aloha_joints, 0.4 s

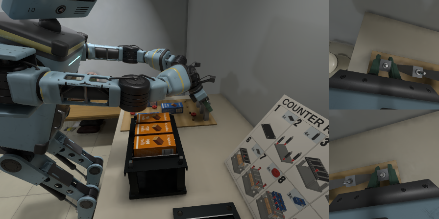R joints 104 6 -84 53 50 -67 57, 739 -68 896, 56 -4 -83, -8 -100 0, 22. L joints 105 17 -85 56 58 -59 42, 756 141 895, 56 -4 -83, -7 -100 -1, 22. Torso joints 417. Base. Camera 401 -776 1307, 14 86 -48, 98 -17 -2
[1.832, 0.291, -1.479, 0.974, 1.016, -1.031, 0.727, 0.20, 1.823, 0.112, -1.464, 0.923, 0.874, -1.162, 1.002, 0.20, 0.417, 0.000, 0.000, 0.000]

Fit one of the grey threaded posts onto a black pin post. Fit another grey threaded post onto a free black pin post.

[1.942, 0.317, -1.483, 1.080, 1.069, -1.148, 0.776, 0.00, 1.894, 0.260, -1.473, 1.149, 0.939, -1.240, 1.023, 0.00, 0.418, 0.000, 0.000, 0.000]
